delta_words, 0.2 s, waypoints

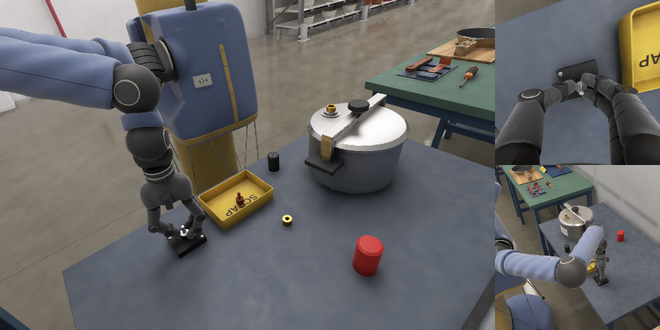R -219 516 448, -1 100 1, 94 0 33, 9, tips 0 -14 175, 15 16 177, -15 20 177. Base. Camera 1322, -6 59 80, 99 10 0

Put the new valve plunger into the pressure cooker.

R right 1 up 15 away 1 close 9t500520491i500483493m500487496 B500500500
